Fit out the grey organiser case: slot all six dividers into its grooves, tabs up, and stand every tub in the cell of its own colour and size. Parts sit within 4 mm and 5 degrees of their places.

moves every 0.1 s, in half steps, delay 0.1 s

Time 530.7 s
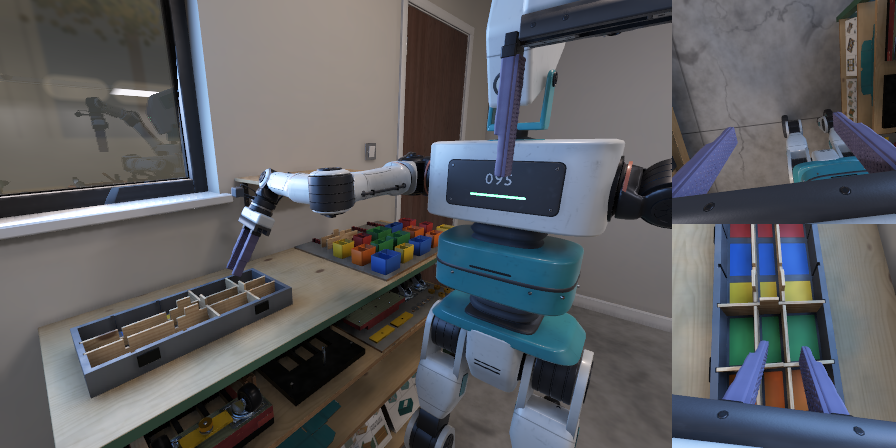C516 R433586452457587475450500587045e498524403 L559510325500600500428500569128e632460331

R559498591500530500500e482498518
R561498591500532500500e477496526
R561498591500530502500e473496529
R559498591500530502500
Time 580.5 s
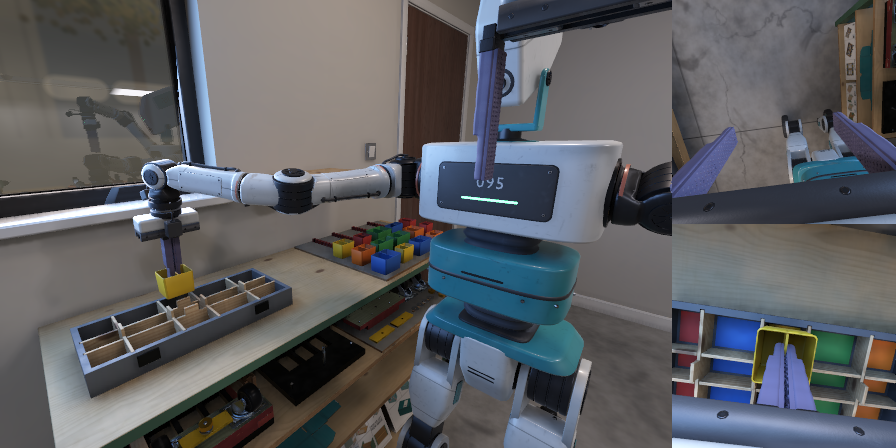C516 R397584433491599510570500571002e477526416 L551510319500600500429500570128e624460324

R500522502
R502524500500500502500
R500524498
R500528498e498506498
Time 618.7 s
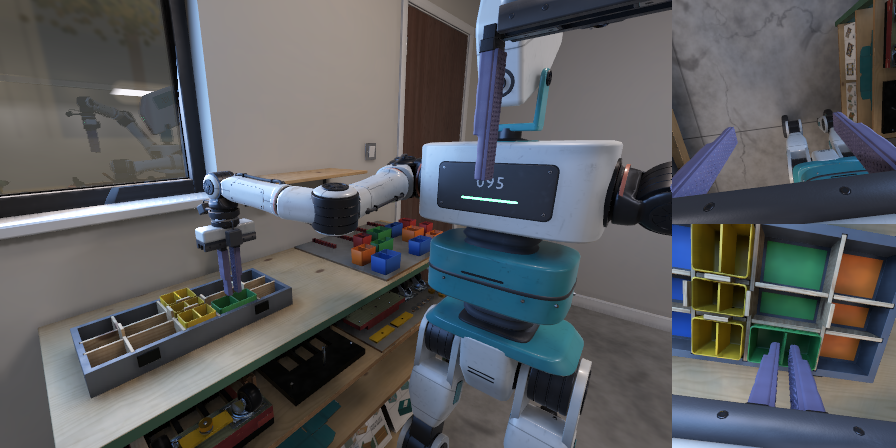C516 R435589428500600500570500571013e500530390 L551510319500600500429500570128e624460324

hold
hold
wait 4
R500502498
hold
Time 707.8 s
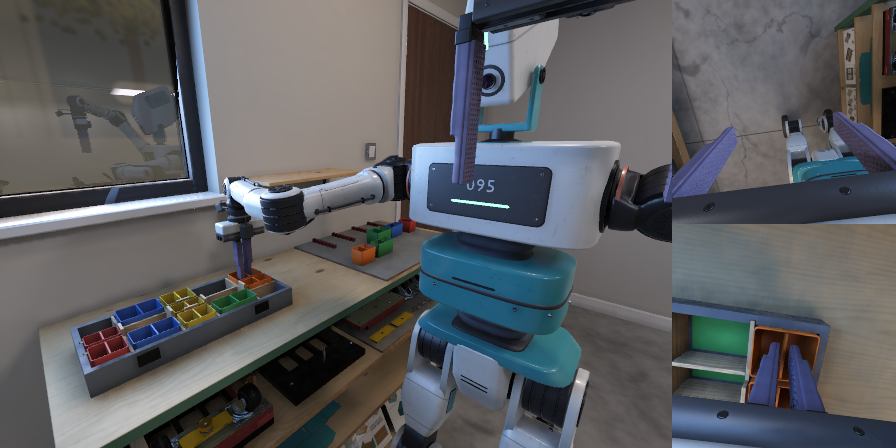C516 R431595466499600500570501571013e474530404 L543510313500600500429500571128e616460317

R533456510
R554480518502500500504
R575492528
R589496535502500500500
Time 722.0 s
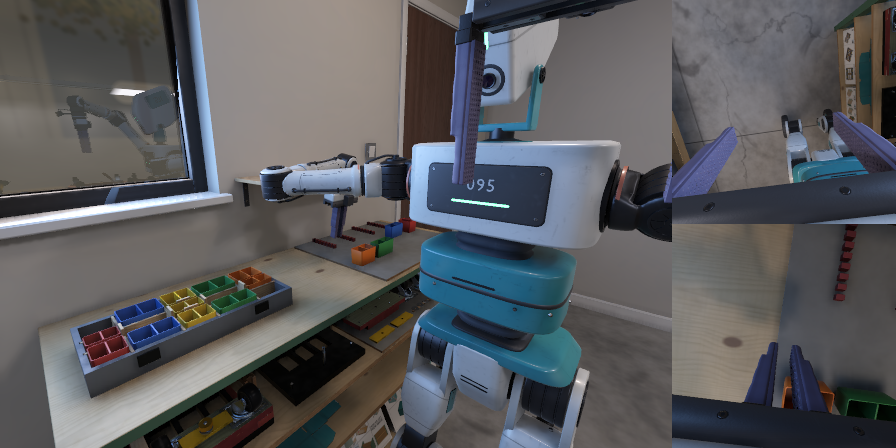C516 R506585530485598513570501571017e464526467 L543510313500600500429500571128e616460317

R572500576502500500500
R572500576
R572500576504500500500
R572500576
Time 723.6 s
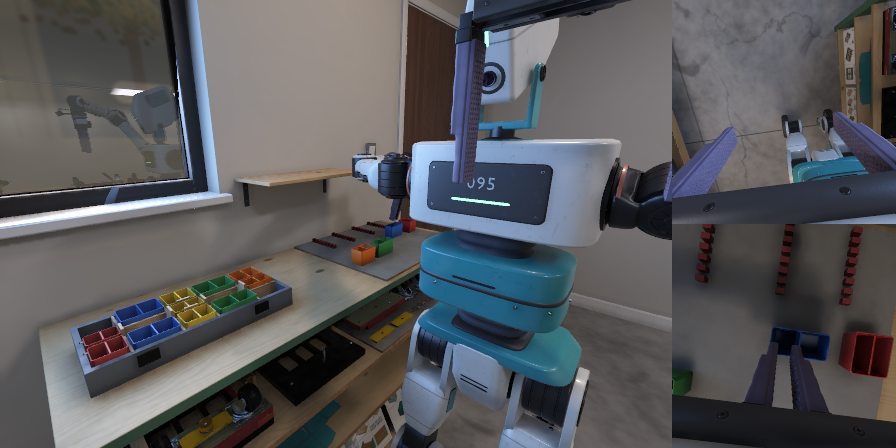C516 R567589592481597517570501571017e531523524 L543510313500600500429500571128e616460317

R503508512
hold
hold
hold
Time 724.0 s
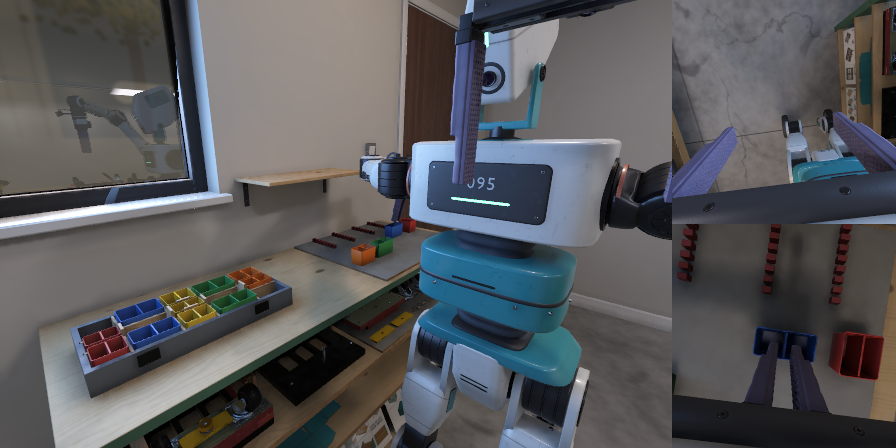C516 R568590594482597518570500571017e532524524 L543510313500600500429500571128e616460317

R496510504
R493524507
R493534509
R495536510
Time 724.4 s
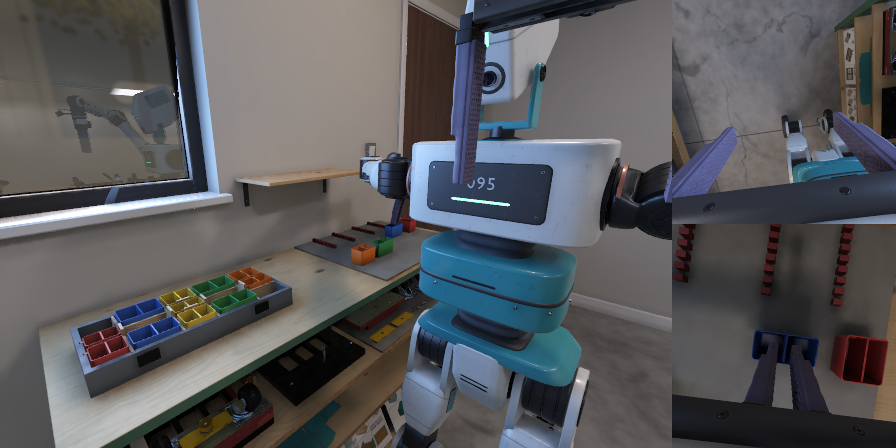C516 R566595595482597518570500571017e533526524 L543510313500600500429500571128e616460317

R495532508
R495526506
R496516502
R498506500
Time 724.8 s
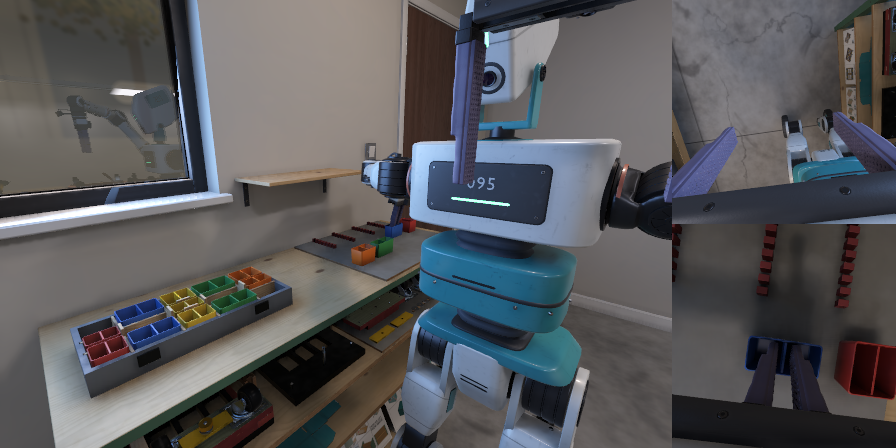C516 R566600596482597518570500571017e534528524 L543510313500600500429500571128e616460317

hold
R500498500500500500483
hold
hold
hold
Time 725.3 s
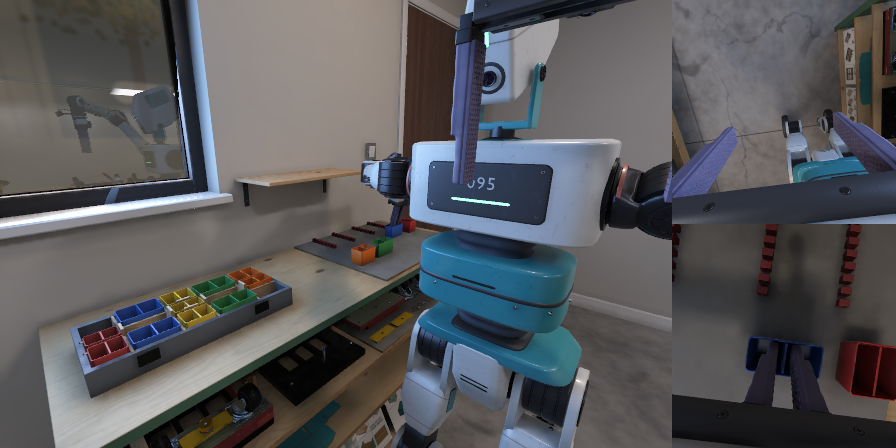C516 R566600596482597518570500571002e533528524 L543510313500600500429500571128e616460317

hold
hold
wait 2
R500482500
R500460500
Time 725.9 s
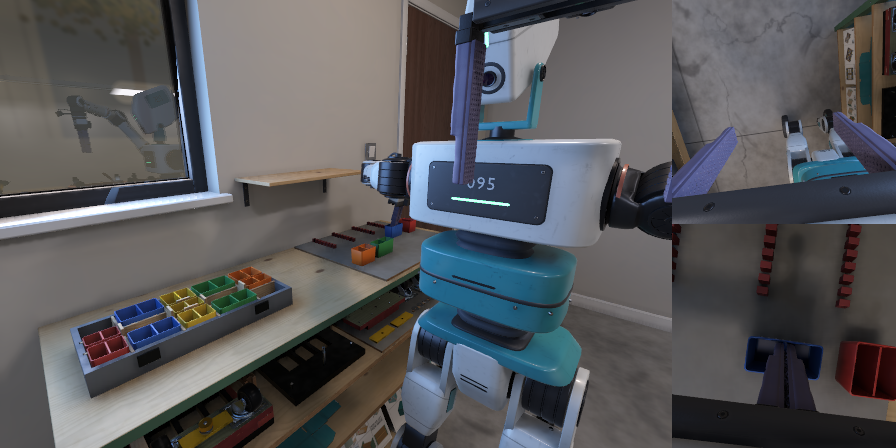C516 R566599596482597518570500571002e533528524 L543510313500600500429500571128e616460317

R498438498
R495424493
R480430478
R464446460
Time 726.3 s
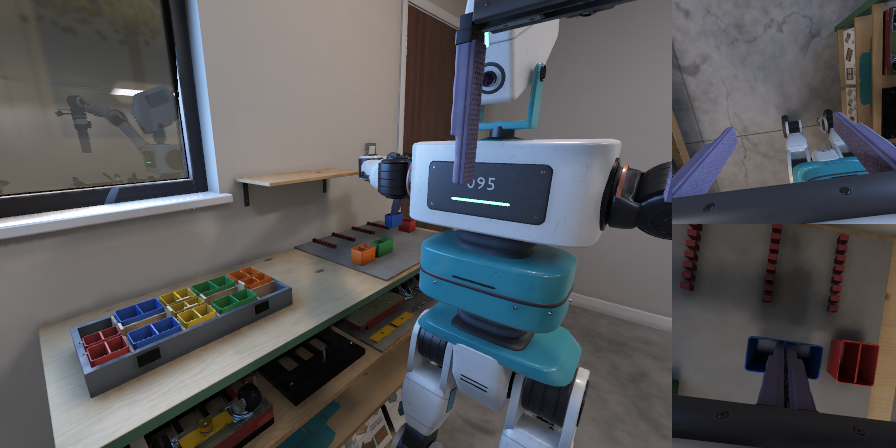C516 R564584594482597518570500571002e528522523 L543510313500600500429500571128e616460317

R446468442500500500500
R433488429
R428498420
R426500418
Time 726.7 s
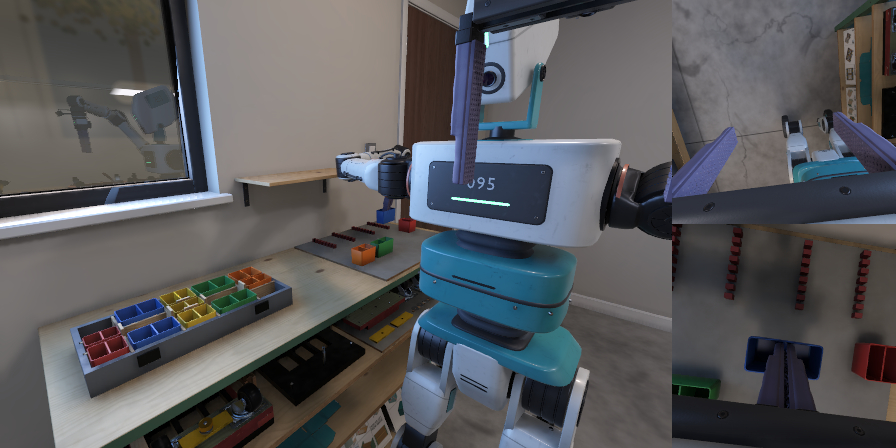C516 R550579579482596520571499571002e506522517 L543510313500600500429500571128e616460317

R426498418
R428498420
R428500420
R428500418e427512432
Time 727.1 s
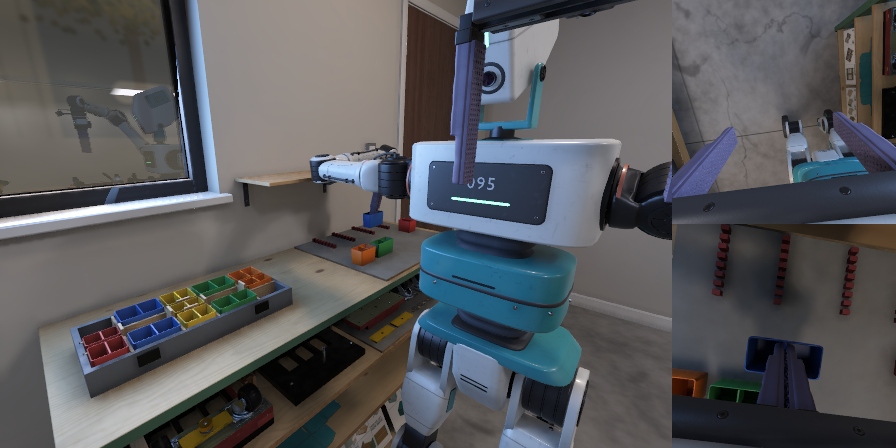C516 R534579562482596519571499571002e487523504 L543510313500600500429500571128e616460317

R428500418e431520426 Le498506502
R428498420
R428498420
R428500420
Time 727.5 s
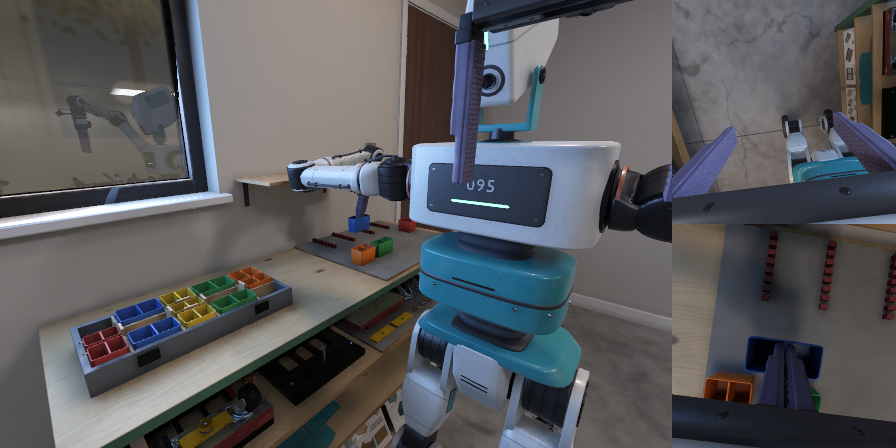C516 R516578542482596519571499571002e472527486 L543510313500600500429500571128e616460317

R428500420
R428500420e457486389
R428498422e466468382
R428498422e480486381
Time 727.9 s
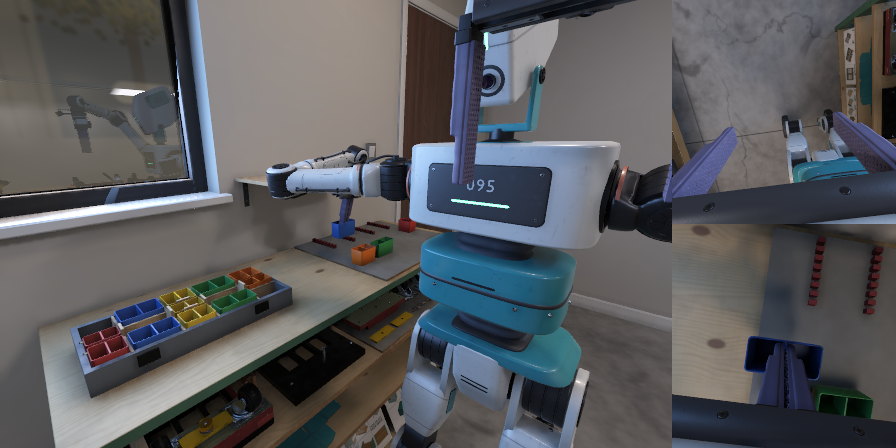C516 R502578527482597519570500571002e462525461 L543510313500600500429500571128e616460317

R430498422
R428500422
R426500420
R428498420
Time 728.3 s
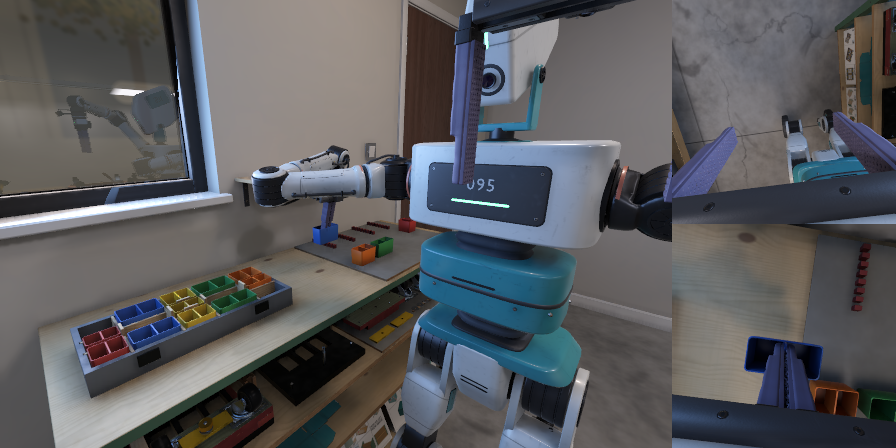C516 R486578509482597519571499571002e462527432 L543510313500600500429500571128e616460317

R430498422
R428500422e543522394
R428500422
R428500422
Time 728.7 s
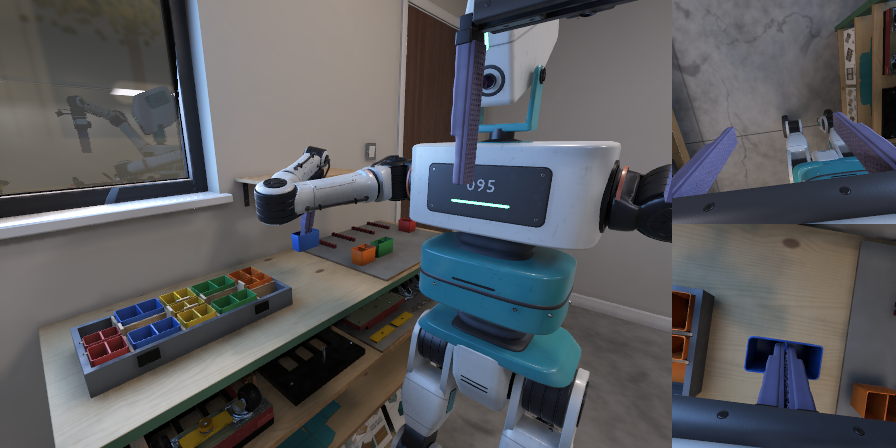C516 R468578490482597519570499571002e472532407 L543511313500600500429500571128e616461317

R428500422
R428500422
R428500420
R428500420
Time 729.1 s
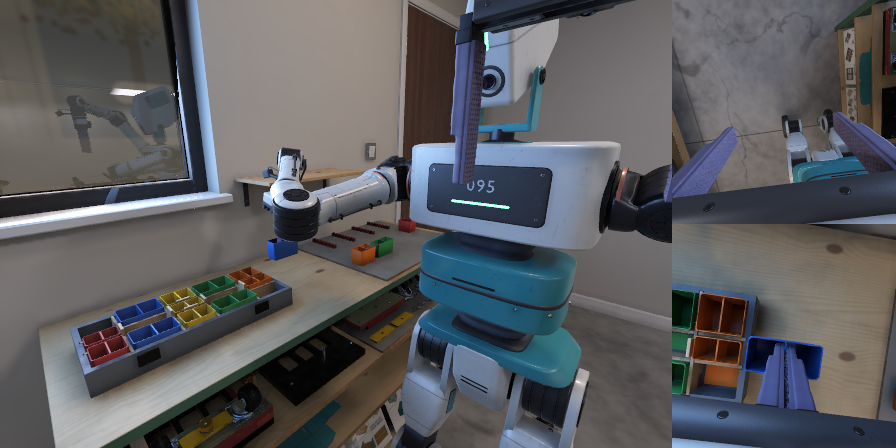C516 R454578474482597519570499571002e484534392 L543510313500600500429500571128e616461317

R428500422
R430500422
R430500422
R428502420e517510490
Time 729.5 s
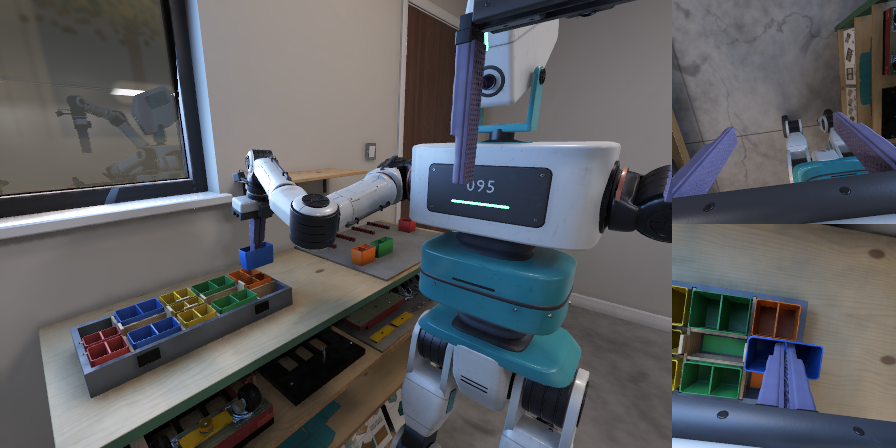C516 R438578457482597519570499571002e491535386 L543510313500600500429500571128e616461317

R428502420
R430502422
R430500422
R428500422
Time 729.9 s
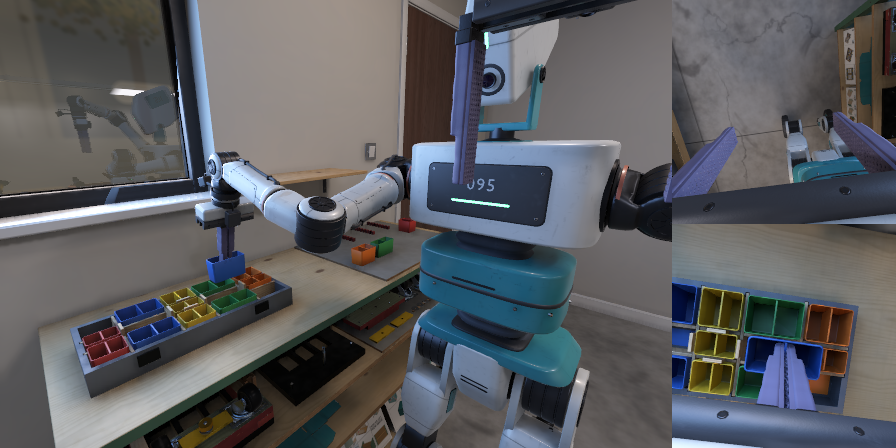C516 R420578437483597519570499571002e493536385 L543511313500600500429500571128e616460317

R428502422
R428502422498498504500
R428500420
R430500422498500502500
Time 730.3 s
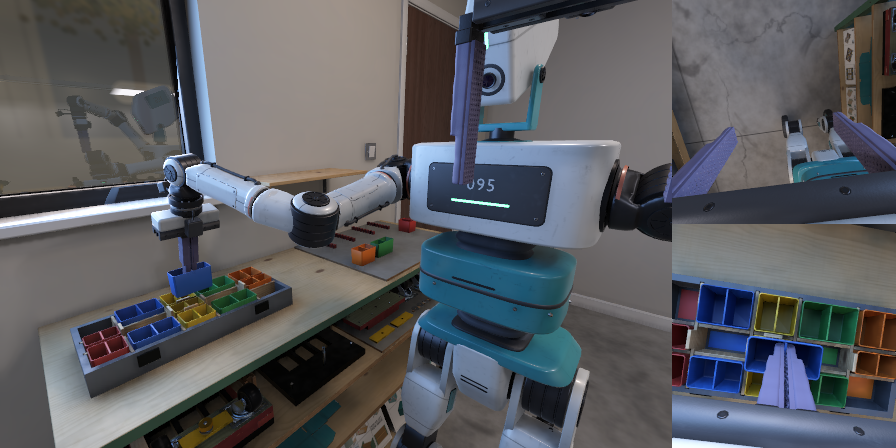C516 R405579419482597519570499571002e488533388 L543510313500600500429500571128e616460317

R431502426
R437506433
R454516455
R474524477
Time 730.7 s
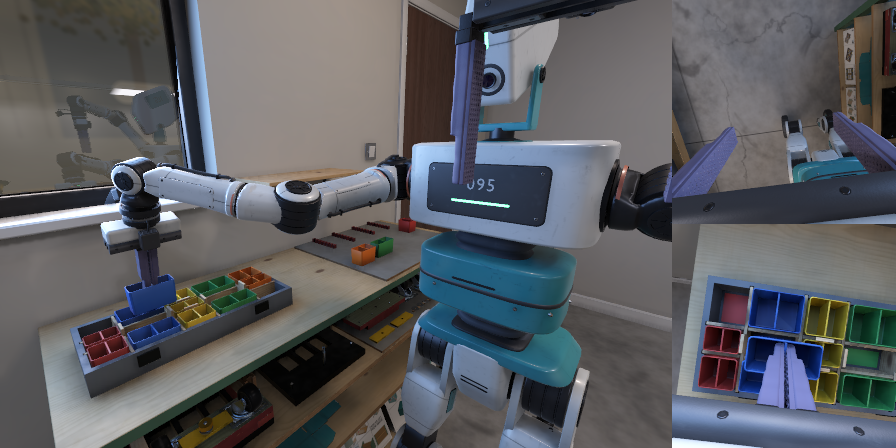C516 R394581407482597519570499571002e480530396 L543510313500600500429500571128e616460317

R489518491
hold
hold
hold
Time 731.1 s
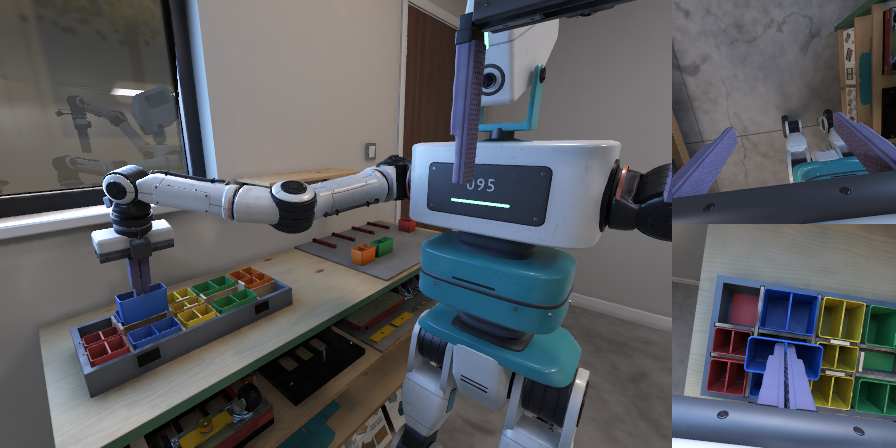C516 R393583406481597518570501571002e479530397 L543510313500600500429500571128e616460317

R498500502
R498502504498500498500
R498504504
R498506502
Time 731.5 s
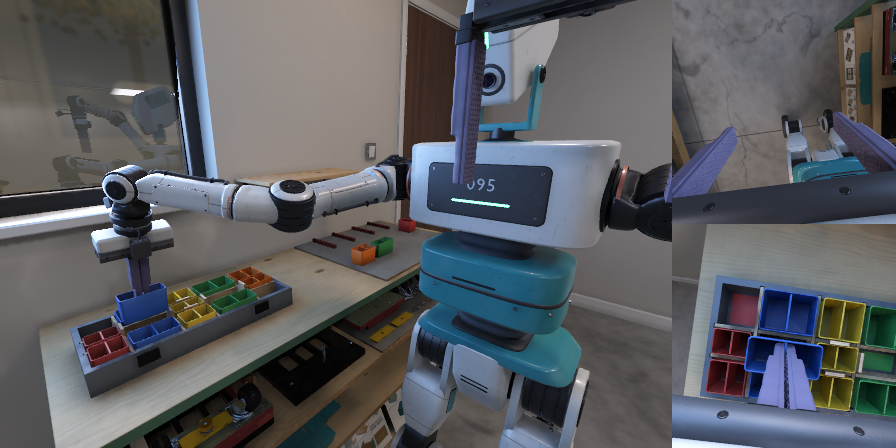C516 R392584406482597517570500571002e478530398 L543510313500600500429500571128e616460317

R500512502
R500518500
R500524500
R500526500
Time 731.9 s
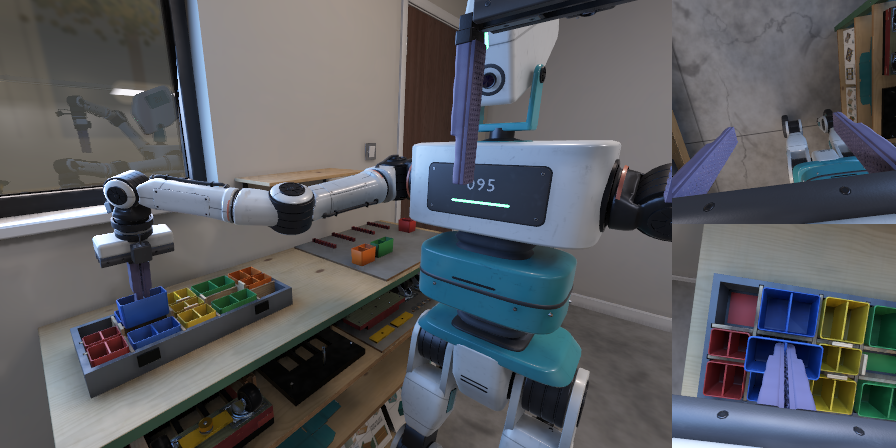C516 R392587407482597517570500571002e478532398 L543510313500600500429500571128e616460317

R500528500
R500530500e502508498
R500534500
R500534500
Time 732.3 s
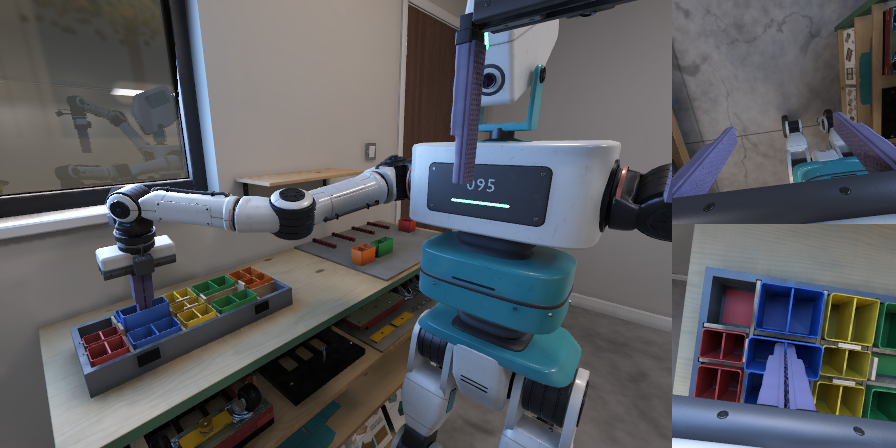C516 R392595407482597517570500571002e479535398 L543510313500600500429500571128e616460317

R500534500
R500528500
R500518500
hold
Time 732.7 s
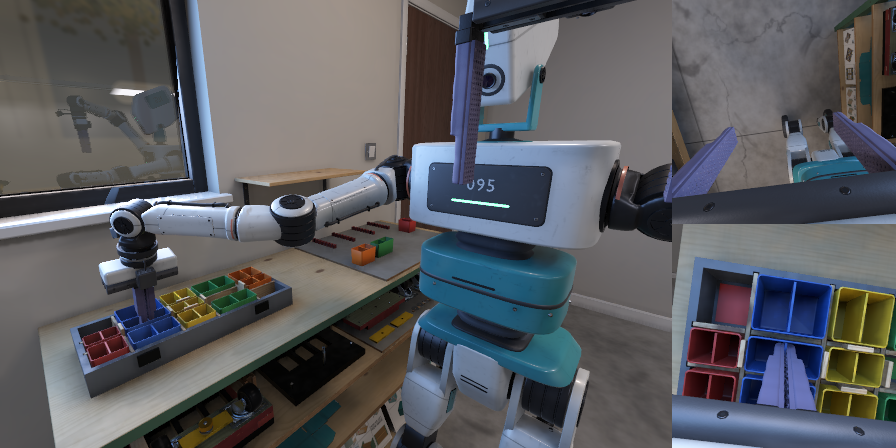C516 R392600407482597517570500571002e479538398 L543510313500600500429500571128e616460317

hold
R500500500500500500511
hold
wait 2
R500496500
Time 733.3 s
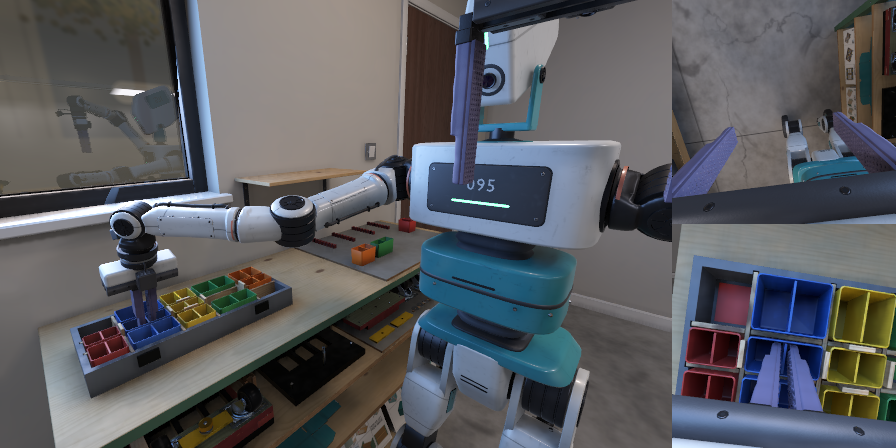C516 R392600407482597517570500571013e479538398 L543510313500600500429500571128e616460317

R502482496
R507464495
R515448494
R520440498
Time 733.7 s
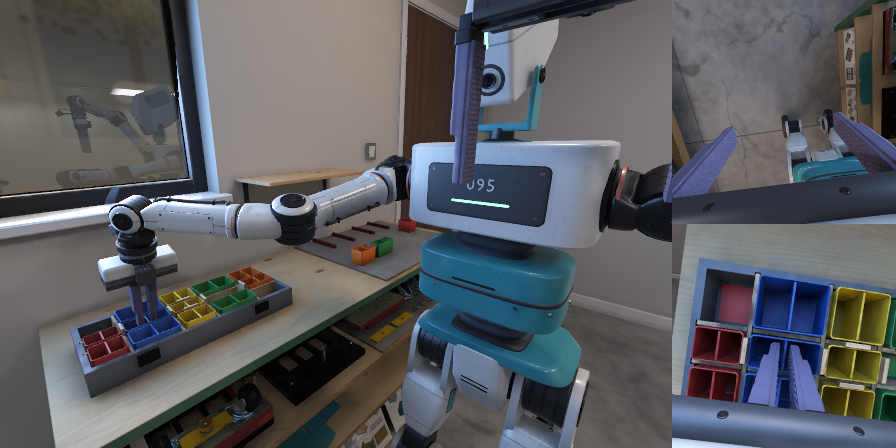C516 R393595406482597517570500571013e481535396 L543510313500600500429500571128e616460317

R530456517
R542478537498500498504
R556494556498500496500e533508469
R567498569498500496500e533510471
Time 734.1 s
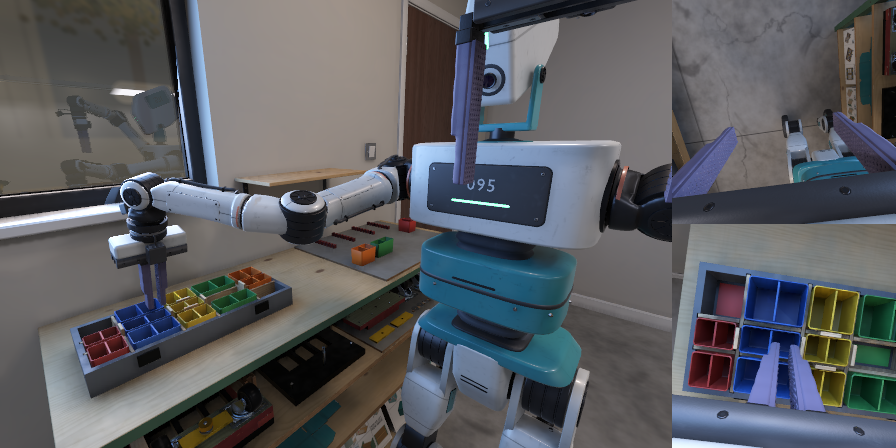C516 R401587411482597516570501571013e487535389 L543510313500600500429500571128e616460317

R573498574498500496500e529510477
R575498574498500496500
R575498574499500494500
R575498572499502494500
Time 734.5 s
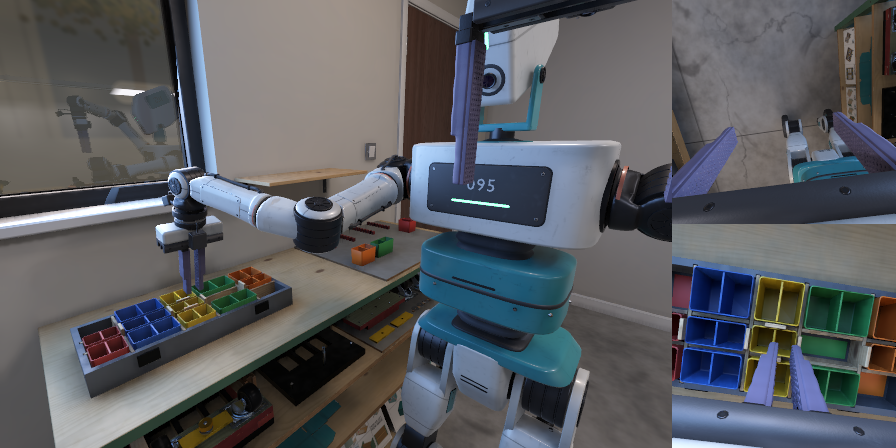C516 R419586429485598513570501572017e493537385 L543511313500600500429500571128e616460317

R575498572496502496500
R577498572496500496500
R577500572499500494500
R577500572499500494500
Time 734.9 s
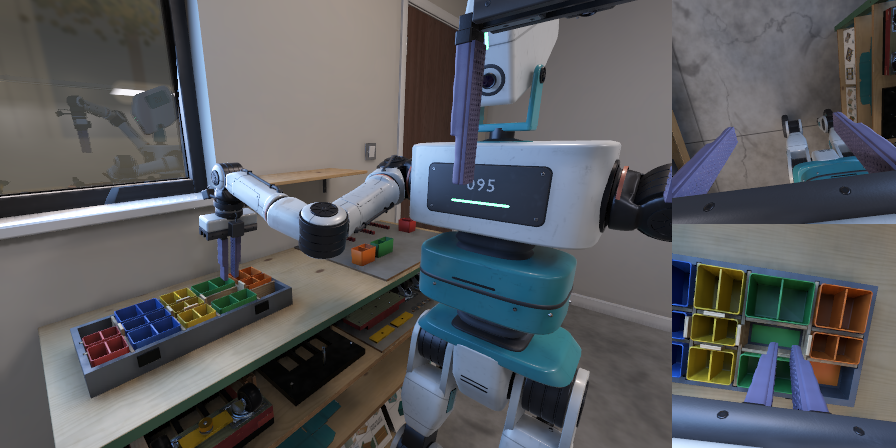C516 R436585445487599511570501571017e494539385 L543510313500600500429500571128e616460317

R579500571e485498512
R579500571498502496500
R579500569499502494500
R579500569499500494500e465474525
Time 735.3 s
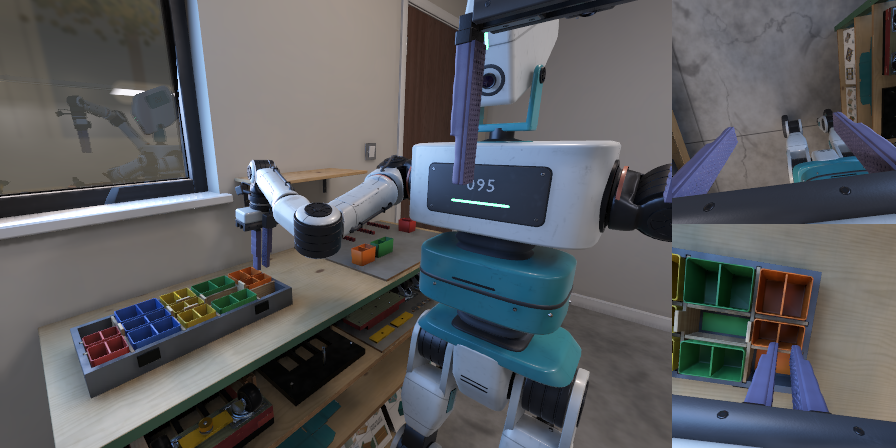C516 R451585458489599509570501571017e489539388 L543511313500600500429500571128e616460317

R579500567498500496500e461464530
R582500565498500496500
R581500567498500496500e448474553
R579502567496500496500e443458560
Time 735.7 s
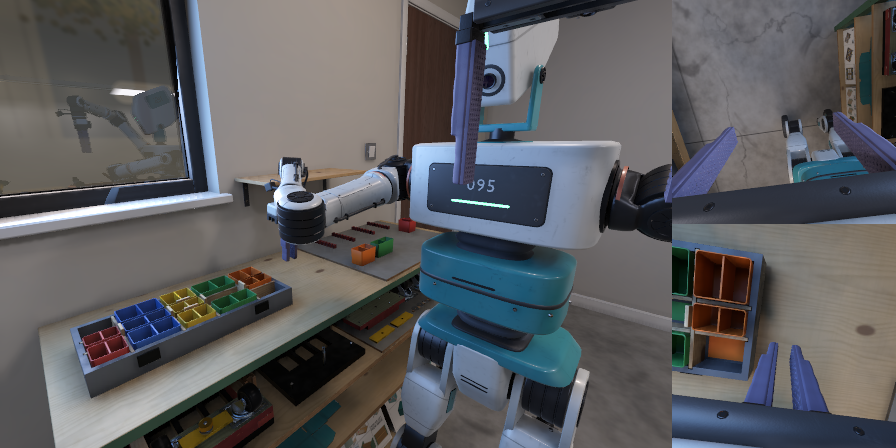C516 R472585475492599507570501571017e479533397 L543511313500600500429500571128e616461317

R581502567498500496500e444470577
R581502567498500496500
R581504567499500494500
R579502567499500494500
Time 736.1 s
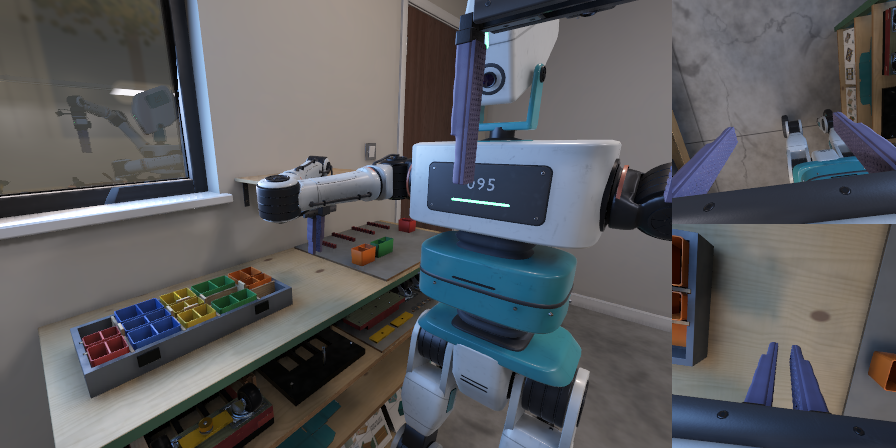C516 R490586490495600504570501571017e467528417 L543511313500600500429500571128e616460317

R581502567498500496500
R581502567498500496500
R582504565498500496500
R580504565498500496500
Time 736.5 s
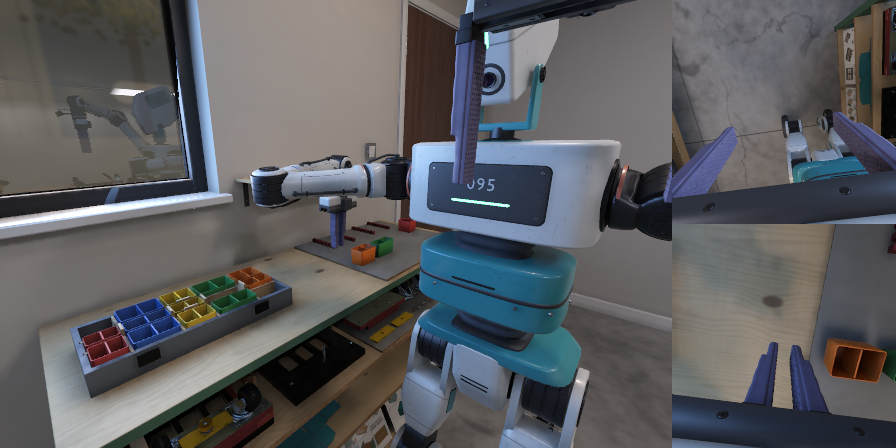C516 R508587504497600502570500571017e461525446 L543510313500600500429500571128e616460317

R578504562498500496500
R572506558498500496500e519502609
R552514542e518504574
R530520523
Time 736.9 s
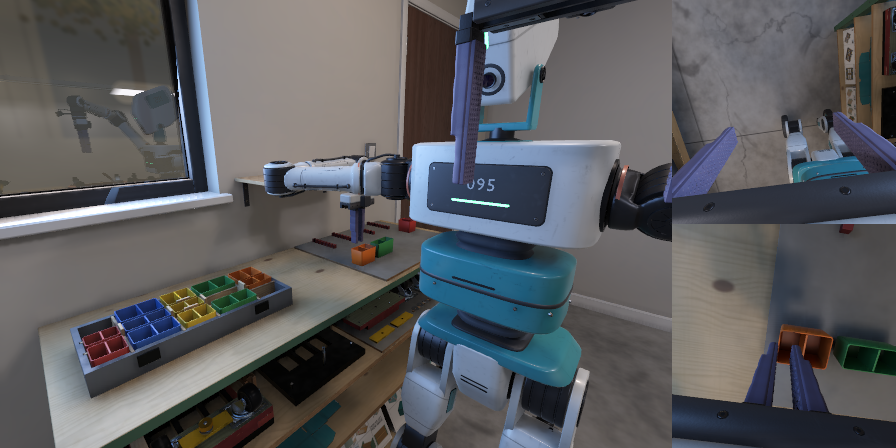C516 R522588515499600500570501571017e464525469 L543511313500600500429500571128e616461317

R511514509
hold
hold
hold
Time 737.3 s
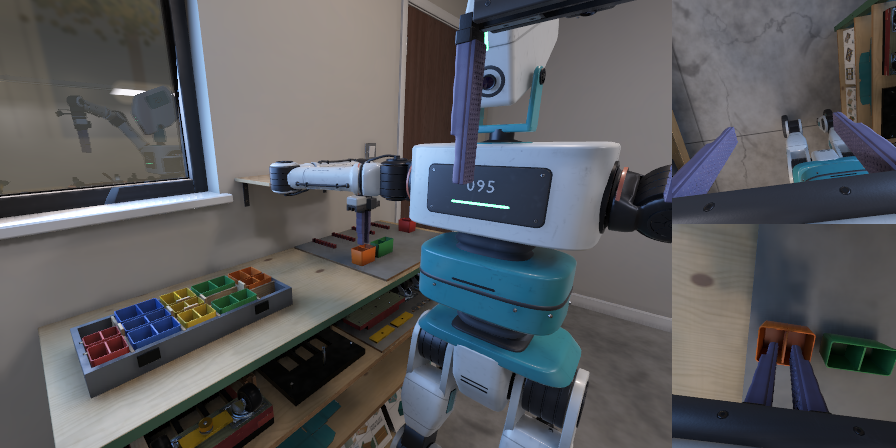C516 R524590517500600501570500571017e465525471 L543510313500600500429500571128e616461317

R500510502
R500522504
R500532504
R500536500
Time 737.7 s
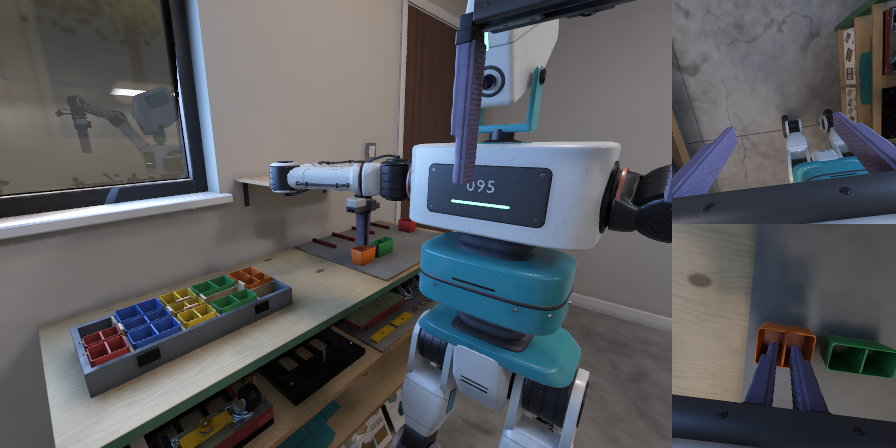C516 R524595518500600500570500571017e465524471 L543510313500600500429500571128e616461317

R500532500
R500524500
R500514500
hold
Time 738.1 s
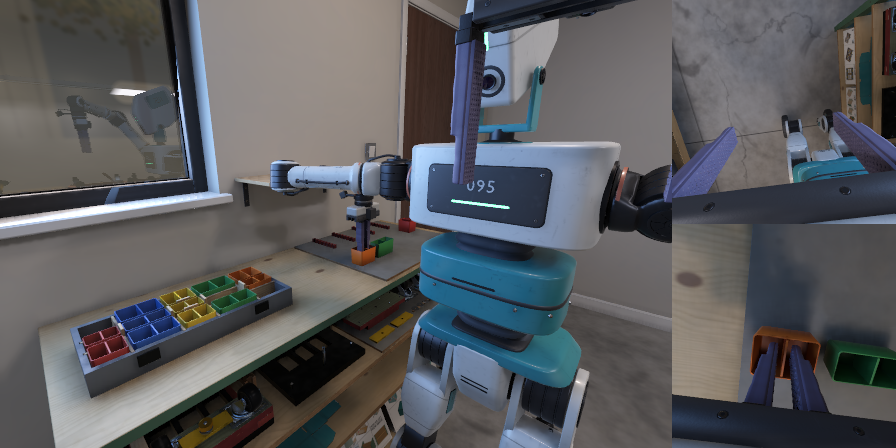C516 R524600518500600501570500571017e465524472 L543510313500600500429500571128e616461317

hold
R500498500498500500483
hold
hold
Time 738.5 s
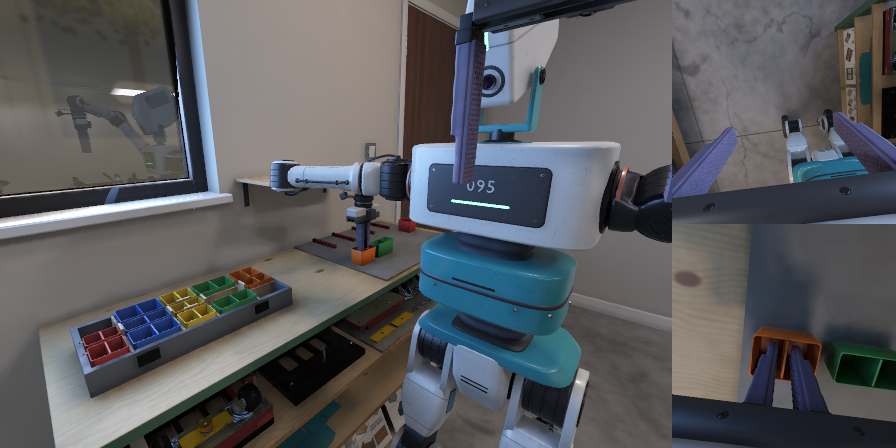C516 R524600518500600500570500571017e465524472 L543510313500600500429500571128e616461317

hold
hold
hold
hold
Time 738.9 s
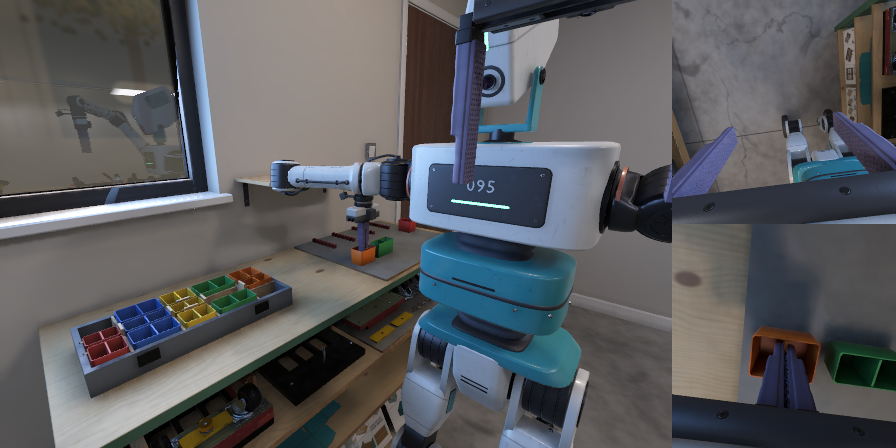C516 R524600518500600500570500571002e465524472 L543510313500600500429500571128e616461317

hold
R500482500
R500460500
R500438500
R498426498
